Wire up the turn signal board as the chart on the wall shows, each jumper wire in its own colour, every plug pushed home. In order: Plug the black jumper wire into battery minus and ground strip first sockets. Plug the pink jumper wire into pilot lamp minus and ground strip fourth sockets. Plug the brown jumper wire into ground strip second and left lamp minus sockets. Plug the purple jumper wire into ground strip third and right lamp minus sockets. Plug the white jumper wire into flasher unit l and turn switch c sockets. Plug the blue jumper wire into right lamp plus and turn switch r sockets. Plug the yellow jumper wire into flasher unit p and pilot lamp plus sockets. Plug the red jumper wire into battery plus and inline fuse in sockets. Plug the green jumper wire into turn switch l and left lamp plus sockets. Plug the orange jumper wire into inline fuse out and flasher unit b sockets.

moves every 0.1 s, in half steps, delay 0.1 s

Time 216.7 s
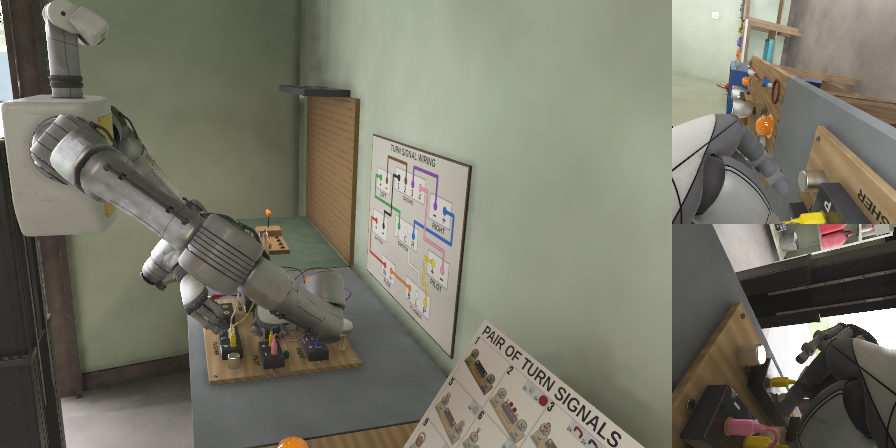C516 R467645539491575566400494493021t514524634i516577636m507547580r489544572e456565449 L434645546568574502491506599019t515474634i516425635m507453574r489455567e390610656

R501474482 L478474501m500500502
R500484493 L488486501
Lm500500502
Lm500500502
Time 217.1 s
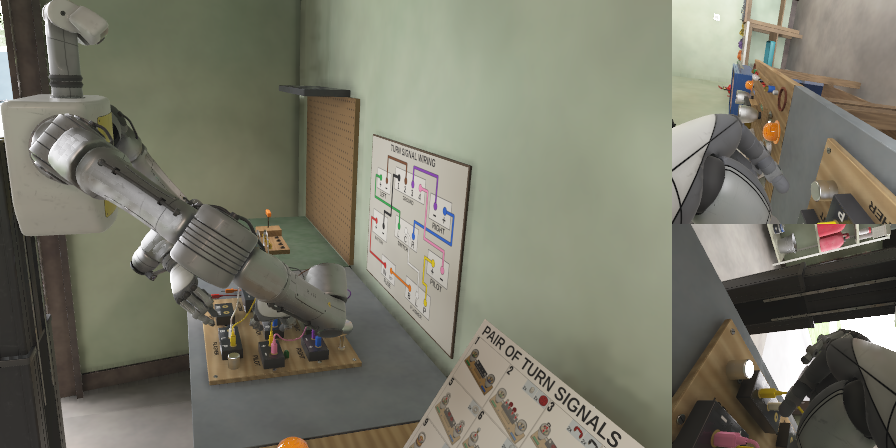C516 R468641535491575566400494493021t514525634i516577635m507547580r489544572e455563446 L430640546568574502490506599021t514475634i516424635m507453576r489457571e390611656

Lm500500502
Lm500500502
Lm500500502
Lm500500502
L497500500
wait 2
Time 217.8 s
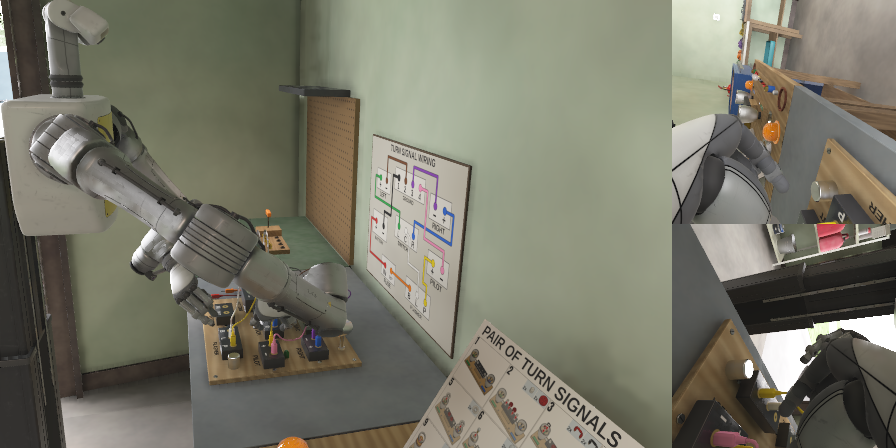C516 R468641535491575566400494493021t514525634i516577635m507547580r489544572e455563446 L430641546568574502490506599020t514475634i516423635m507453580r489457571e390611655

hold
R496486501 L497486502
R496470501 L497472502
R498448501 L497458502
R498430501 L497452500
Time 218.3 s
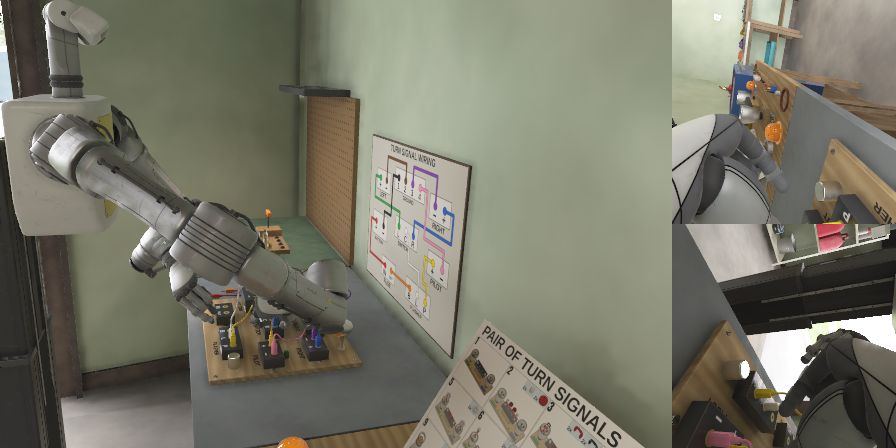C516 R468637535491575566400494493021t514525634i516577635m507547580r489544572e455559445 L430637546567574502490506599020t514475634i516423635m507453580r489457571e392610655

R497414502e505448486 L498454501
R497408502 L498464501
R497410502 L497480502
R496420501
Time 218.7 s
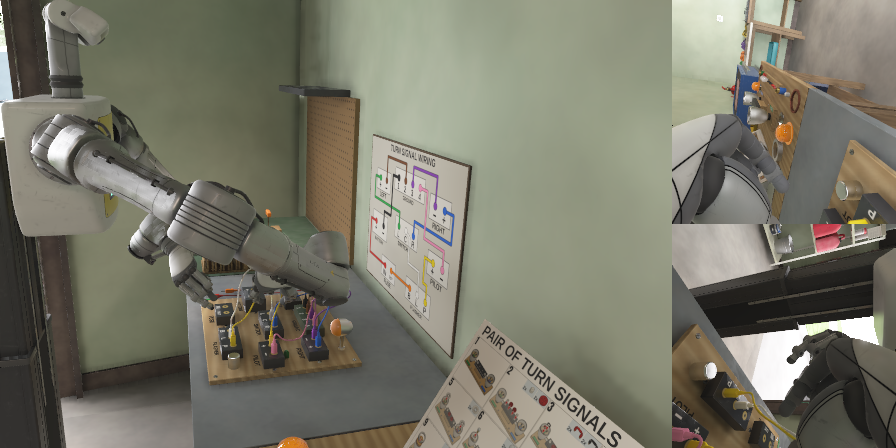C516 R468619535491575566400494493021t514525634i516577635m507547580r489544572e455548441 L430629546567574502491506599020t514475634i516423635m507453580r489457571e396608654

R496440501
R497460502
R498480501
hold
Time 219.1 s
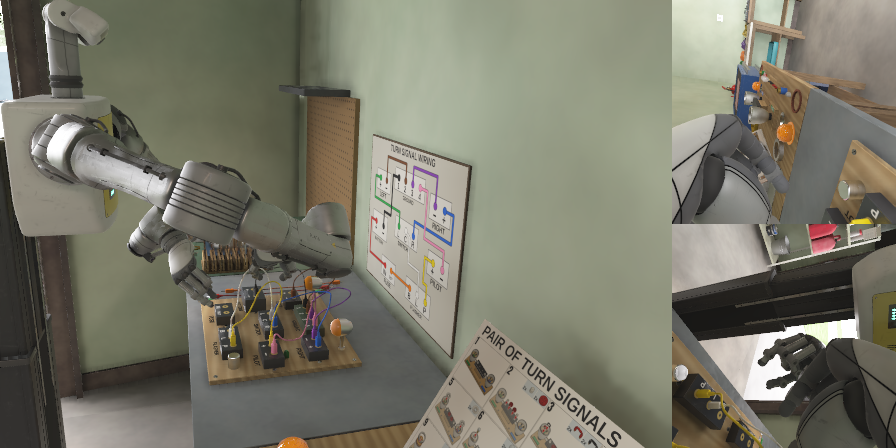C516 R468608535491575566400494493021t514525634i516577635m507547580r489544572e454544440 L430629546568574502490506599020t514475634i516423635m507453580r489457571e395608654

hold
hold
B500501500
R497498502 B495508500
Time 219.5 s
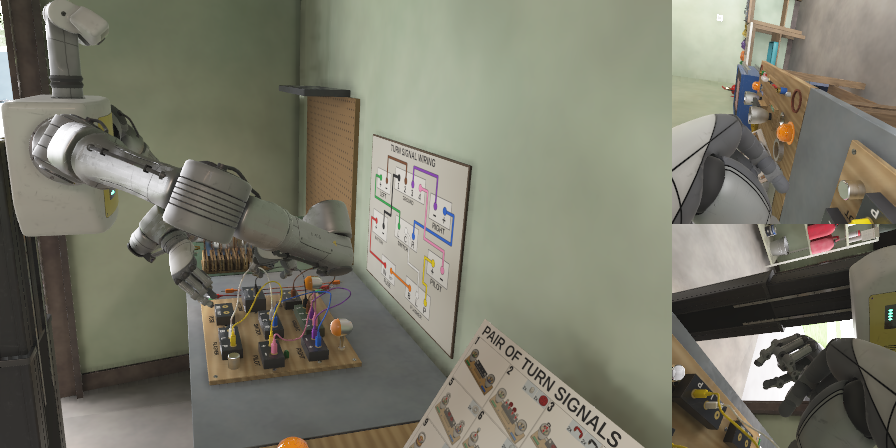C516 R468608535491575566400494493021t514525634i516577635m507547580r489544572e454544440 L430629546568574502490506599020t514475634i516423635m507453580r489457571e395608654

B486520500
B477533500
B472542500
B470545500
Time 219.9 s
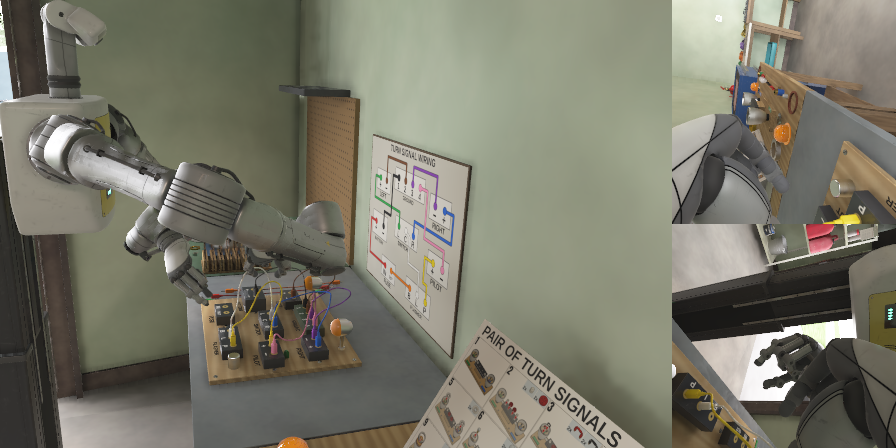C516 R460609542490574566400493493021t514525634i516577635m507547580r489544572e444544449 L422629553567574503490505599020t514475634i516423635m507453580r489457571e384608664

B473541500
B479531500
B489517500
hold
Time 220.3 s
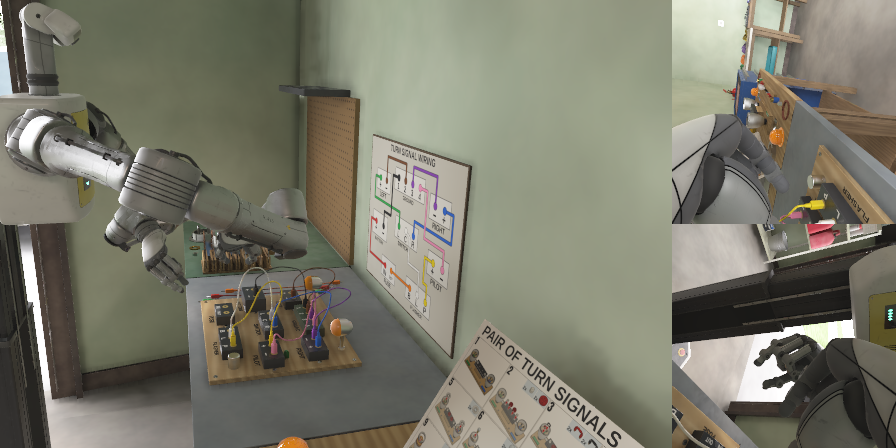C516 R444607556491575566400494493021t514525634i516577635m507547580r489544572e431544460 L406628567568573502490506599020t514475634i516423635m507453580r489457571e372608674

hold
hold
hold
hold
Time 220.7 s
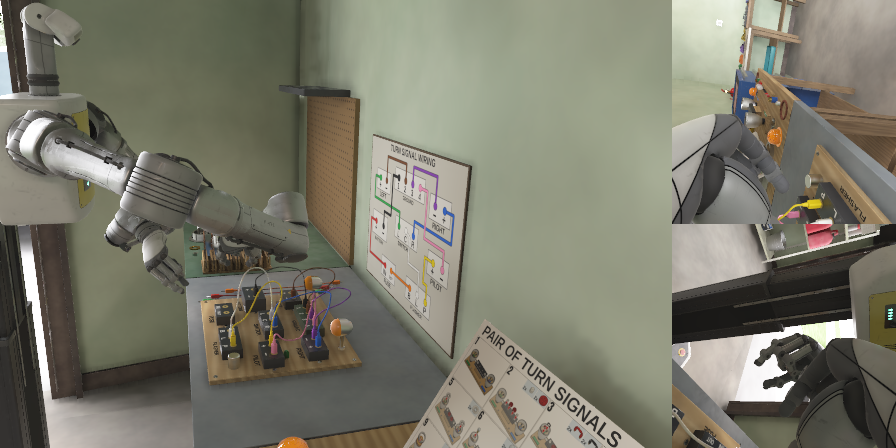C516 R446609554490574566400493493021t514525634i516577635m507547580r489544572e432544459 L408629565567574503490505599020t514475634i516423635m507453580r489457571e373608674

hold
hold
hold
hold
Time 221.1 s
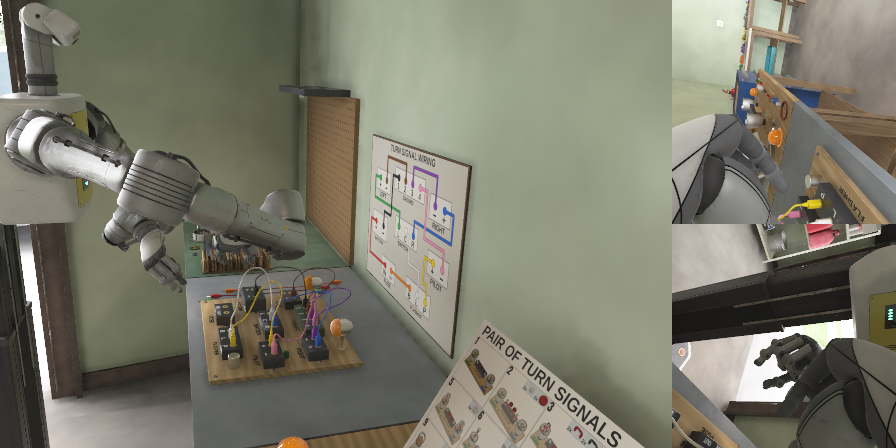C516 R444608555491575566400494493021t514525634i516577635m507547580r489544572e431544459 L407629566568574502490506599020t514475634i516423635m507453580r489457571e372608674

hold
R497498510 L498500511500500503500
R501498519 L501504522499500508500
R508500531 L506508535499498516500
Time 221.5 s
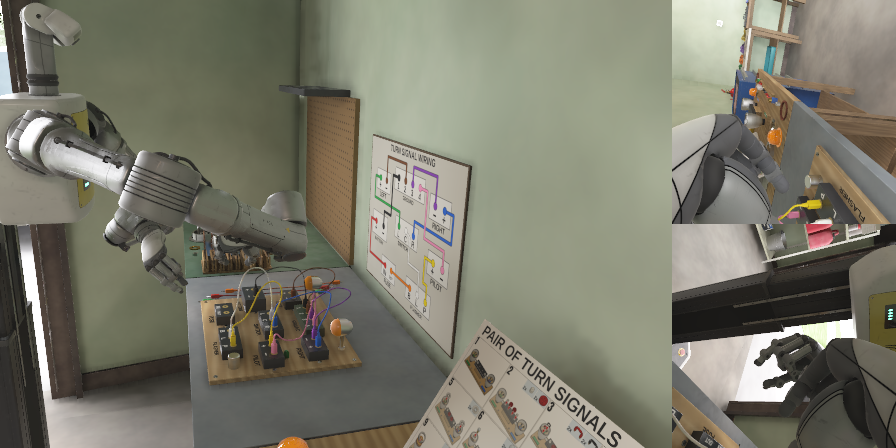C516 R445608556490574566400494493021t514525634i516577635m507547580r489544572e432545461 L407629567566575502490505599020t514475634i516423635m507453580r489457571e372607676

R516502543502500499500 L513512548498498521500
R520506555 L517512564497498530500
R523506565502500496500 L520510577496498535500
R525506571502498496500 L520506585497498537500
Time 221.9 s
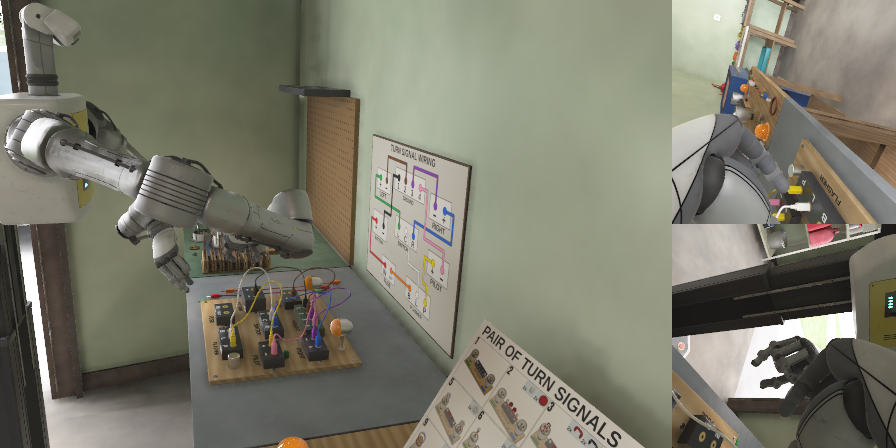C516 R449609565491574567400494492021t514525634i516577635m507547580r489544572e438548469 L410632577552585502488505599020t514475634i516423635m507453580r489457571e372596689

R527504574 L521502589496496538500
R528506576503500498500 L522498591496496538500
R527506577 L523498589497496540500
R527506574502500496500 L522498588497496540500
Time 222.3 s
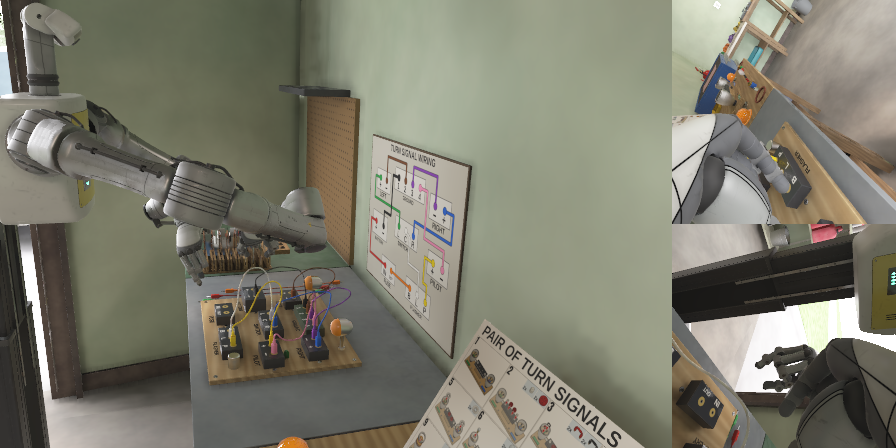C516 R455611581491573568400496491021t514525634i516577635m507547580r489544572e444553483 L414633596528596500485504599020t514475634i516423635m507453580r489457571e373575705

R527506574502500496500 L522500588494496539500
R526506573502500496500 L523502589494496539500
R526506573502500496500 L523504589495496541500
R527506567 L524514584497496540500
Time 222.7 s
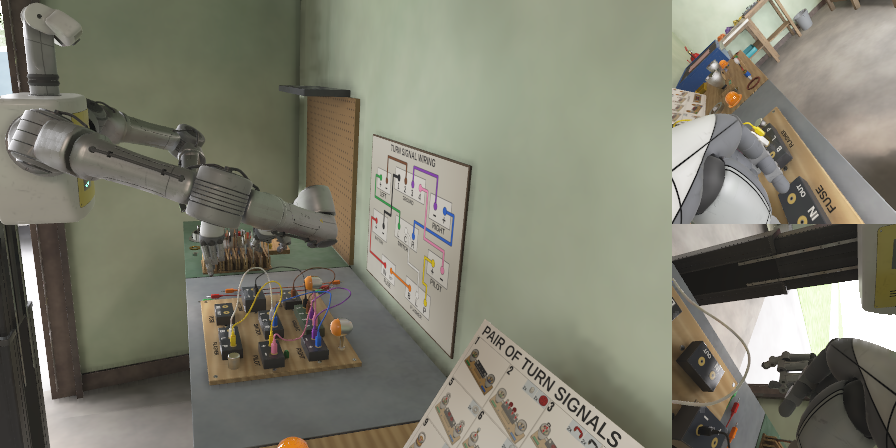C516 R462613596491572568401497490021t514525634i516577635m507547580r489544572e448556499 L418634614500600497481503598020t514475634i516423635m507453580r489457571e376549712

R525506561503500498500 L524526577496496538500t500499500
R520504555 L520540567494496539500t501496500i500503500
R517504550502500496500 L515550558492496540500
R515502544 L512562551494498539500t501497500i500504500
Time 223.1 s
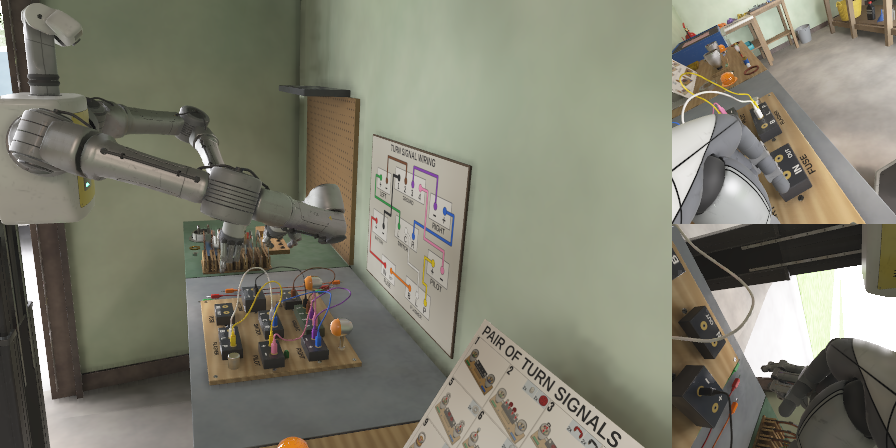C516 R467614609491571570401498490021t514525634i516577635m507547580r489544572e450558513 L422640629473596492477502597017t515473634i516425635m507453580r489457571e379548710

R514502539 L510568545494498536500t501497500i500504500
R511502532 L508564538494496532500e526568461
R508500524502500499500 L508552531495496526500t500500501i500501500
R505498516 L505536521497498517500t500496499i500504499m500500499
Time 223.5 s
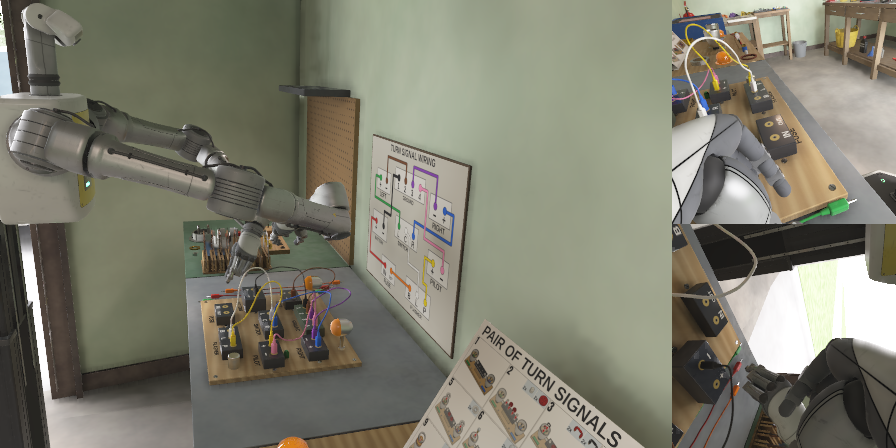C516 R470615617492571570401499489021t514525634i516577635m507547580r489544572e450559522 L424653639451586485474501596012t515469634i517429635m507453580r489457571e383562704

R502498509 L501524512499500513500t500501500i499500500m499500500
R500498503 L499510506t500499500i500501500
Lt500493499i501506499m500500499r500499499
Lt500500501i500500501m500500501r500500501
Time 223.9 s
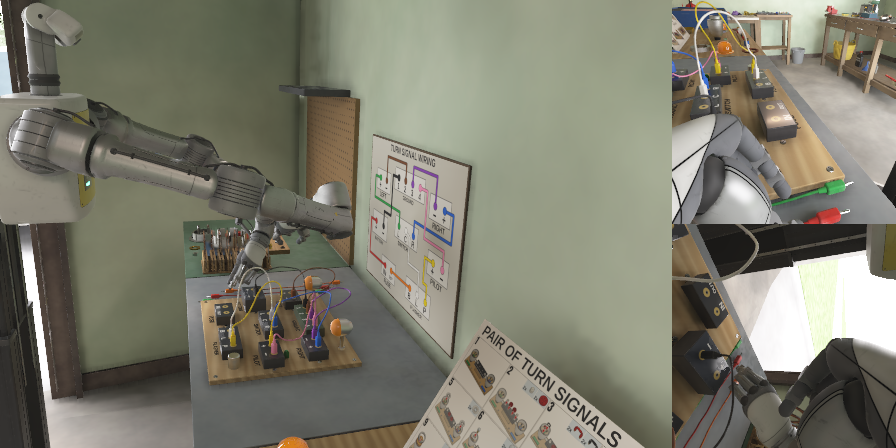C516 R471615620492571570401500489021t514525634i516577635m507547580r489544572e449559525 L425657641444581484473500596011t515469634i517430635m506453580r489457571e384566701

Lt500499500i500501500m500500501r500500501
Lt499503501i499498501
Lt500501500
R498498497
R498498494 L499498496
hold
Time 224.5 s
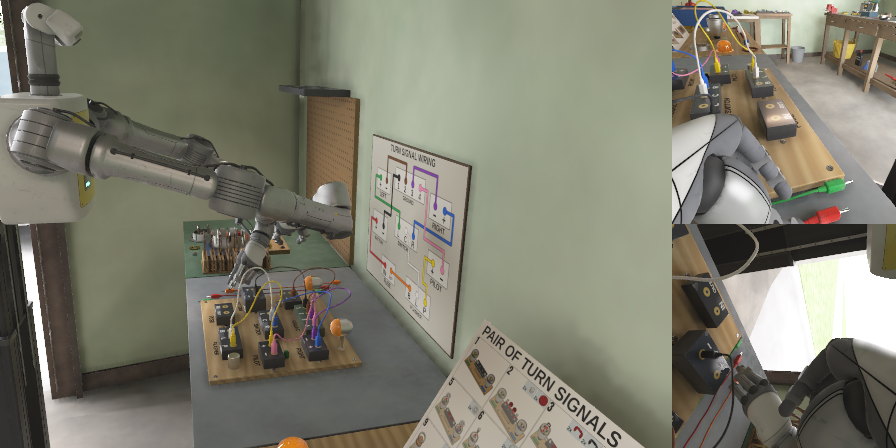C516 R471615619492571570401500490021t514525634i516577635m507547580r489544572e449559524 L425657641444582485473500596009t516468634i516431636m507453580r489457572e384565701

hold
hold
L488502497
L477508492
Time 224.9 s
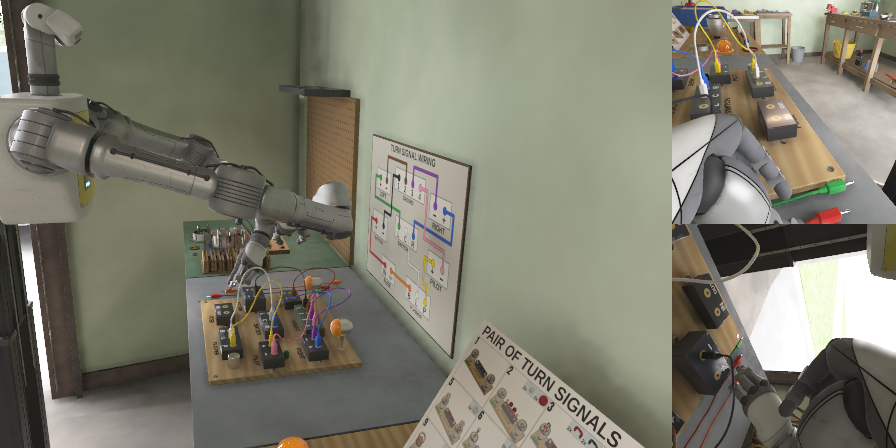C516 R472615619492571570401500490021t514525634i516577635m507547580r489544572e450559524 L424657641444582485474500596009t516468634i516431636m507453580r489457572e384566701

L465516489500498500500
L456522488
L461524491
L474522492t500498500i500503500
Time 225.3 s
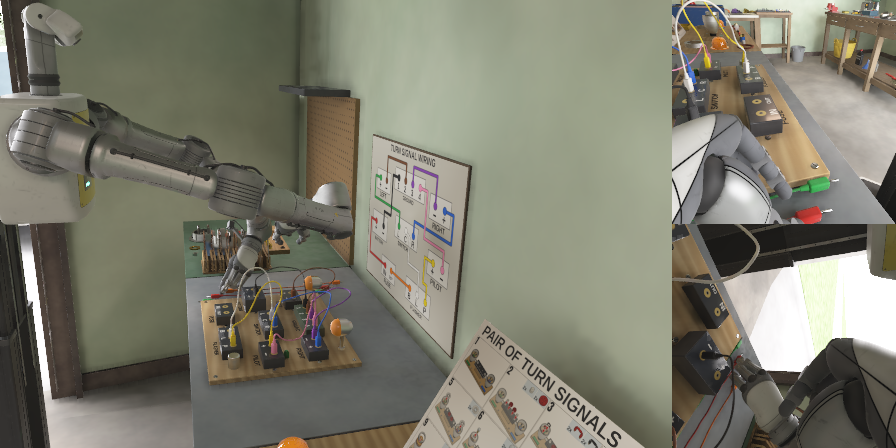C516 R471615619492571570401500490021t514525634i516577635m507547580r489544572e450559524 L417662639444582484473500596009t516468634i516431636m507453580r489457572e380568703

L485518493t501495500i501506500
L492512496i501506500e502508493
Lt501496500i501507500e510500493
Lt500496500i500506500
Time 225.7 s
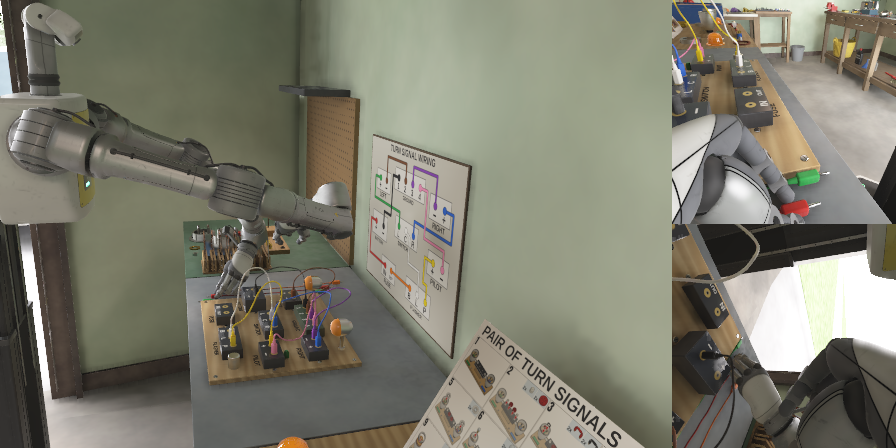C516 R472615619492571570401500490021t514525634i516577635m507547580r489544572e449559524 L415665639444582484473500596002t516463634i517437636m506453580r489457572e380569703

L498500497t500501500i500502499
Lt500493498i501508497m500500499r500500499
L499498498t502485495i503515494m500500496r500500497
L499492498t502479492i503519492
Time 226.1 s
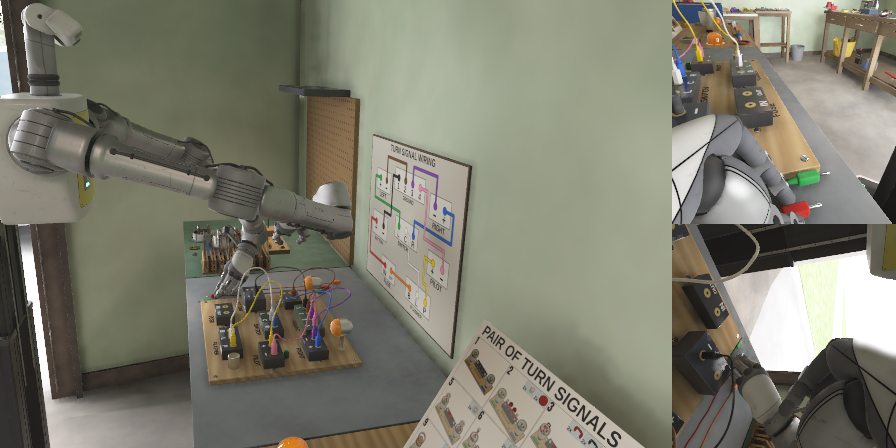C516 R472615619492571570401500490021t514525634i516577635m507547580r489544572e450559524 L415665638444582484473500596000t516463634i517439635m506453579r489457571e381569703

L502482499t502483494i503516494m500500496r500500497
L506466501t501490497i502510497m500500497r500500497
L510454503t500492498i501508497m500500497r500500497
L518440504500500497500t500492498m500500497r500500497
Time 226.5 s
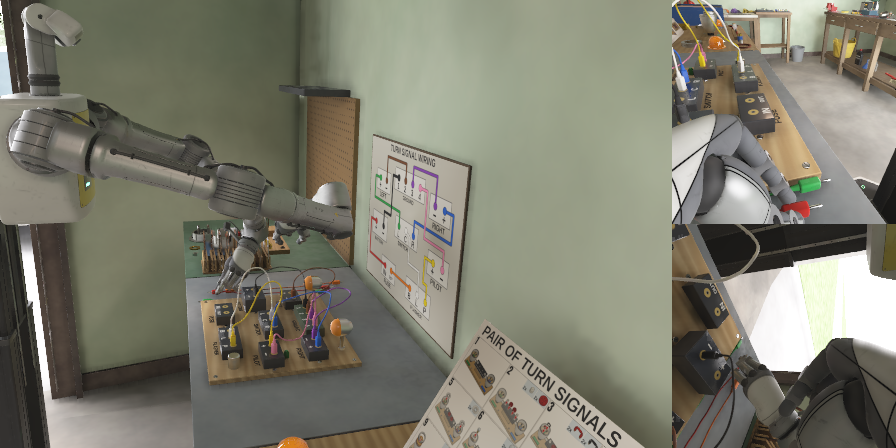C516 R472615619492571570401500490021t514525634i516577635m507547580r489544572e450559524 L416659639445582484473500596000t516462634i518439636m507453574r489457566e380565705

R497498500t500501500i500498500 L529432506501502494500t500492498m500500497r500499497
R496500501t501504500i500495500 L543426511501504492500t500491497m500500497r500499497e518452501
R496500501502502499500 L553424515503504488500e523452498
R495500504t501504500 L566424519505504486500t500491497m500500497r500499497
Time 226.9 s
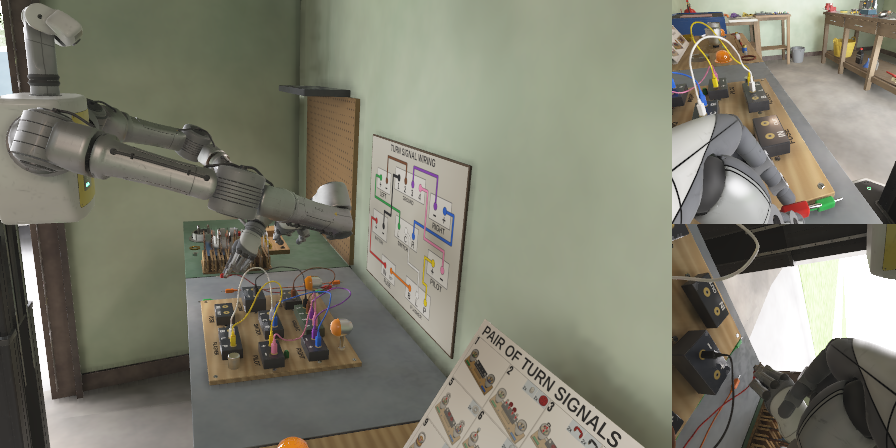C516 R471615620493571570401500490016t515528634i516573636m507547580r489544572e449559524 L425645641450585486475501597001t516463634i517439635m507453571r489456563e382555706

R495498504t500504499i500495499r500500499 L573424521505504484500
R494498505t500499500i500499500r500499500 L577424523504506482500
R494498505500502500500t500501500i500498500 L577426523504506482500t500491497m500499498r500498499e527464483
R495500506t500508499i501492498m500500498r500500498 L578426522504506482500t500491497e533464478
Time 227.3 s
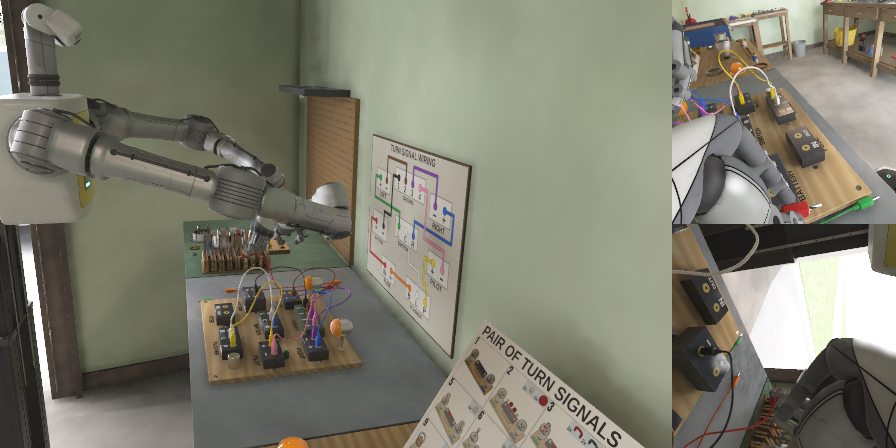C516 R471615621494571571400500491014t515529634i517571635m507547580r489543571e449560525 L441630647460591490478501598001t516463634i517439635m507452569r489454561e386547705

R495500504t500499500i499500500m500500501r500501500e499498516 L578426522506506481500t500491498e533466478
R495500504t500498501m500500501e499498516 L575426522505506479500t500490497e532472476
R496496505500502500500i499505501r500500501e498498514 L577424523505506479500t500491498
R494500505e497506512 L577428523504506482500t500490497
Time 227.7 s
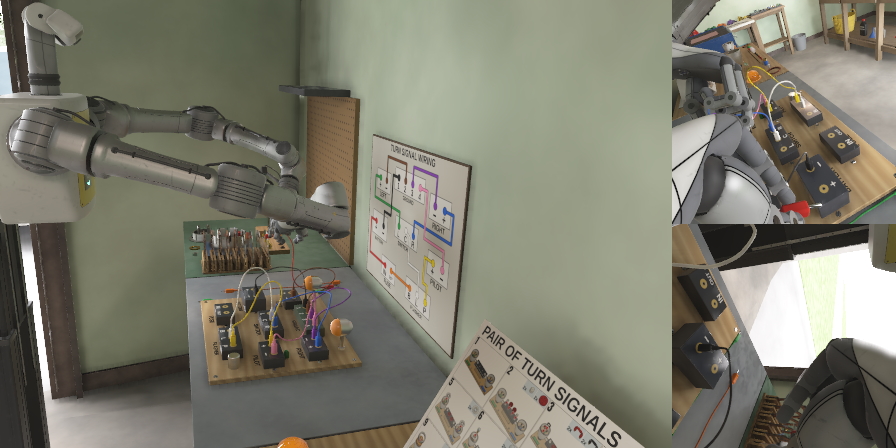C516 R471616623494571571400500492013t515529634i516571635m507547581r489544571e449559526 L459615652473596495483501598001t516462634i517439635m507452568r489453560e391539701

R494498505 L577426523504506482500t500491497
R495500504 L577426520503506480500t501489497i502510497
R495500504500502500500 L574426523503506480500t500488496i502512496
R494500505 L562424517503506480500t501486495i503514495
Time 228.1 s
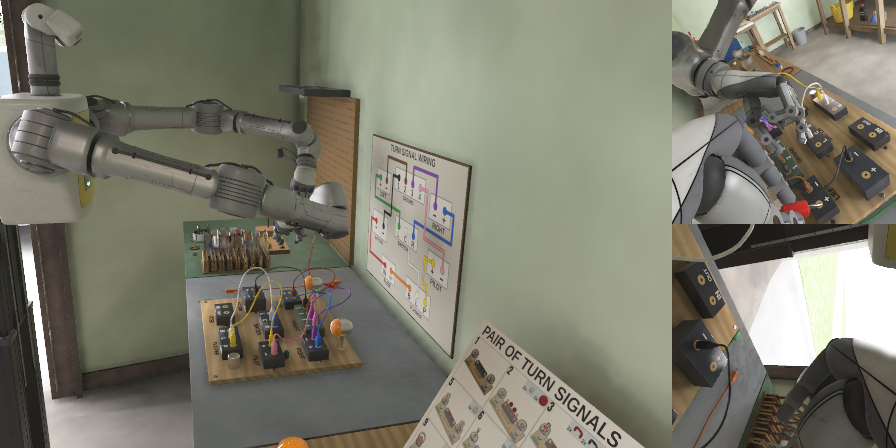C516 R470616624495571570400500493014t515529635i516571635m507547581r489544571e449559526 L476600657486599497487501599001t516462634i518439636m507452568r489453560e398534694

R494498505 L547424510505504479500t501484494i503516493e526466471
R494498505 L523422501504504482500t501486495i502514494e506458488
R494498505500502500500 L500418493503504483500t500493498i500508497e489458508
R494500505 L474416482503506483500t500493498e473458527
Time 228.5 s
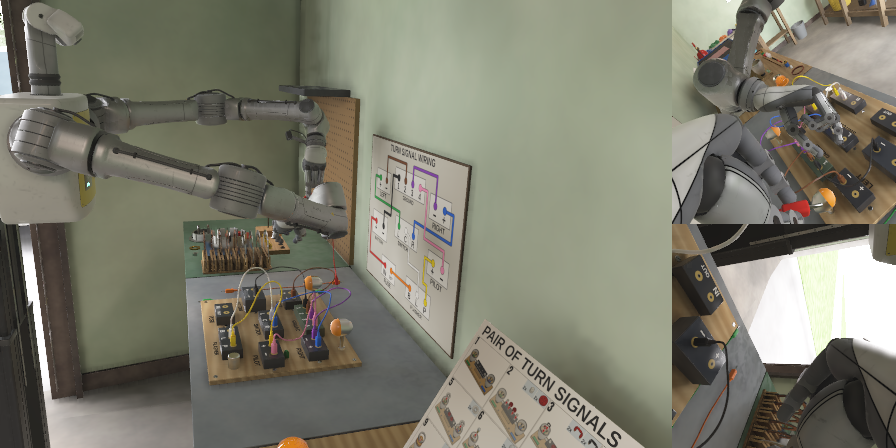C516 R470616625495571570400500493014t515529635i516571635m507547581r489544571e449559527 L483584658498600499490500600000t517462634i518439635m507452568r489453560e398526694

R495498506 L454416474503506483500t500492498e455456540
R495498506502502499500 L443420470501504484500t500492498e451454541
R494500505 L438428466499504486500t501490497i502510497
R495500504 L437440465499504486500t501488496i502512496
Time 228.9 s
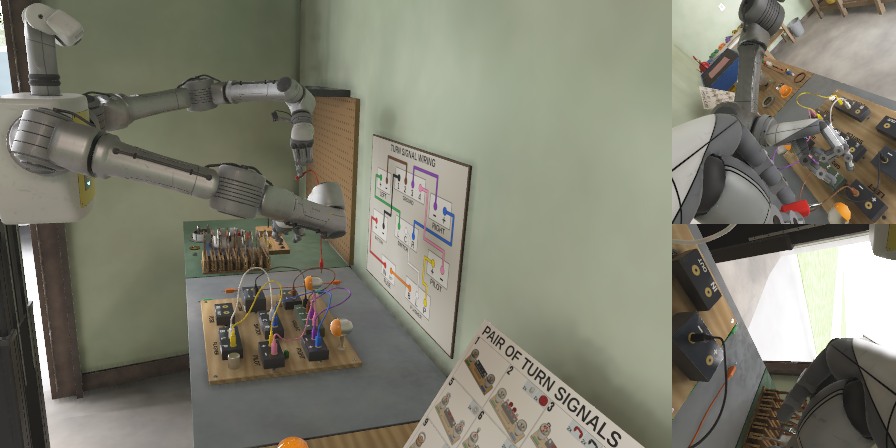C516 R469617627496570571400500494014t515529635i516571635m507547581r489544571e449560528 L473568653510599501494500600001t516462634i517439635m507452568r489453560e387515703

R496500505 L440450465499504486500t501486495i502514495
R496500505499502498500 L441460467501504487500t501484495i502516494
R495500504 L442468468499504488500t501486496i503514495
R496498501500502500500 L449474471500504490500t501485495i503516494e467484516
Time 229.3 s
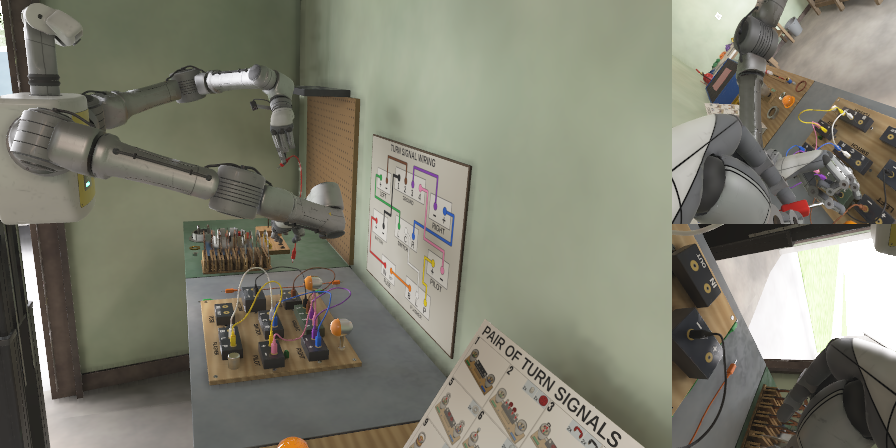C516 R469617629497571570400500495014t515529635i516571635m507547581r489544571e449560529 L462559646521598501497500600000t517462634i517439635m507452568r489453560e376510710

R496498501 L458480476498504491500t501483494i503518493e474486512
L469486481500504493500t501485495i502516494
L479490485t500491497i501510497
R499498498 L490494493t500493497i501508497
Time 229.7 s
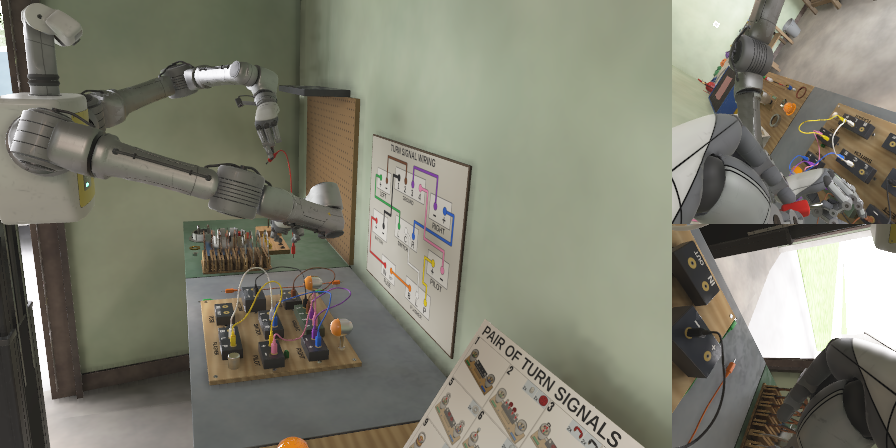C516 R468617629497571571400500496014t515529635i516571635m507547581r489544571e449560529 L455556643526597501499500600000t517462634i518439636m507452568r489453560e370507713

Lt500493498
Lt500492498
Lt500491498
Lt501491498
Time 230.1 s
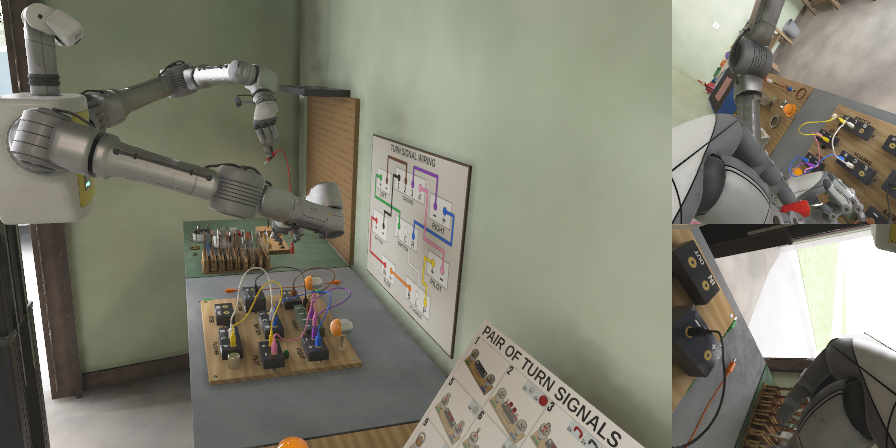C516 R469617629497571571400500496014t515529635i516571635m507547581r489544571e449560529 L455556643526597500499500600001t516462634i518439635m507452568r489453560e370507713

Lt500491497
L496498495t500491497
Lt500492497
Lt500492498
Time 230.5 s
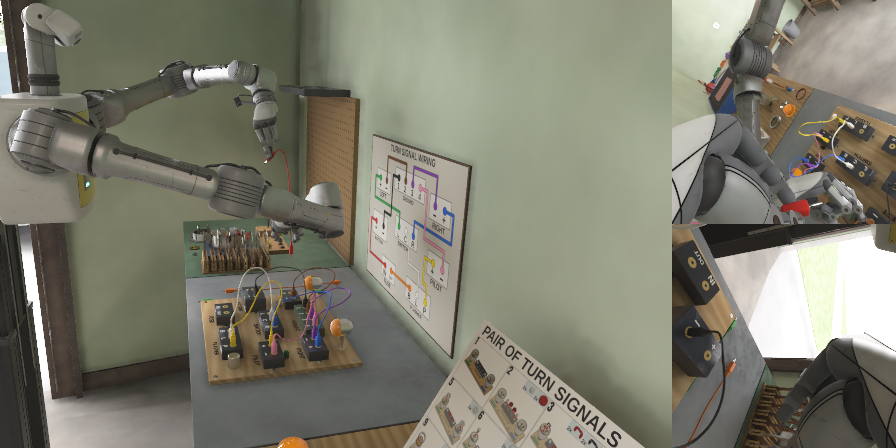C516 R469617629497571571400500496014t515529635i516571635m507547581r489544571e449560529 L455556642525597500499500600001t516462634i518439635m507452568r489453560e370507713

Lt500492498
Lt500492498
Lt501491497
Lt501491497
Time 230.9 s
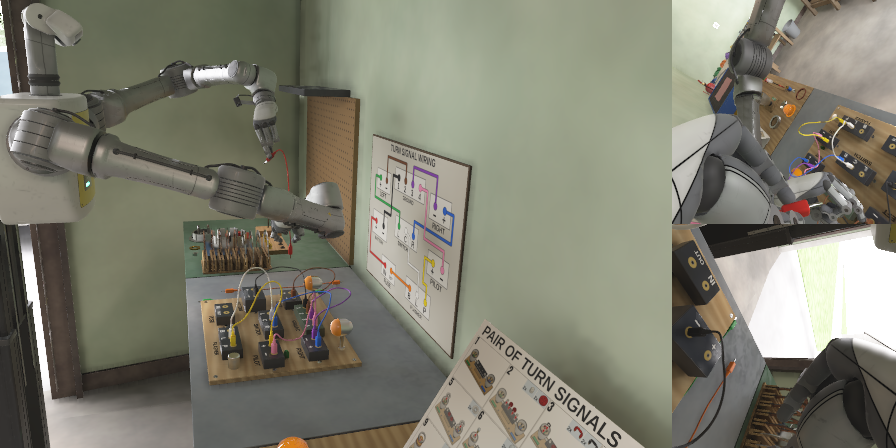C516 R469617629497571571400500496014t515529635i516571635m507547581r489544571e449560529 L455556642525597500499500600001t516462634i518439635m507452568r489453560e370507713

Lt501491497
Lt500492498
Lt500492498
hold
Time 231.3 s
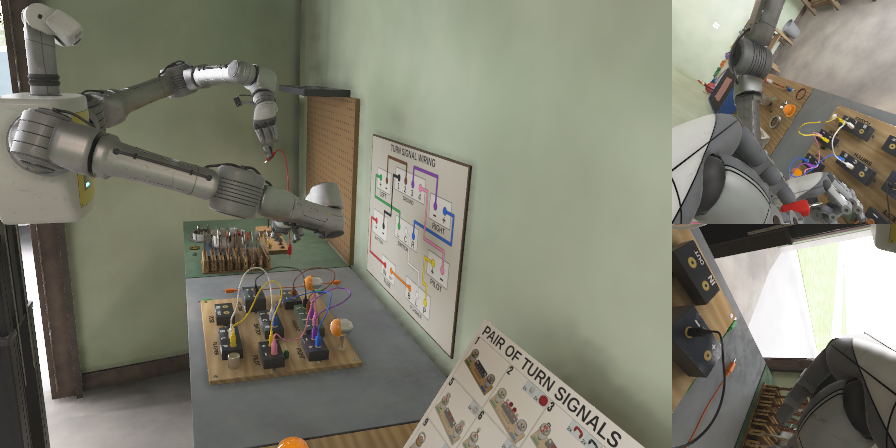C516 R469617629497571571400500496014t515529635i516571635m507547581r489544571e449560529 L455556642525597500499500600001t516462634i518439635m507452568r489453560e370507713

Lt501491498
Lt501491497
hold
hold
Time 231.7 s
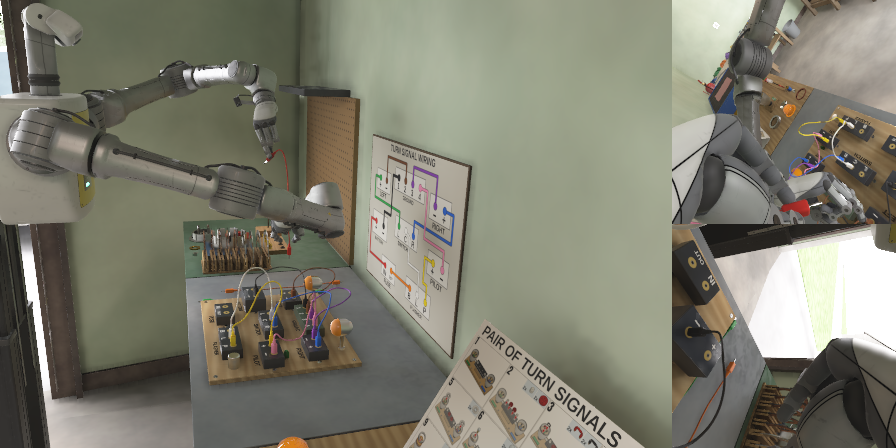C516 R468617629497571571400500496014t515529635i516571635m507547581r489544571e449560529 L455556642525597500499500600001t516462634i518439635m507452568r489453560e370507713

Lt500492498
Lt500492498
R497500500
R496508508500502500500 Lt501491497
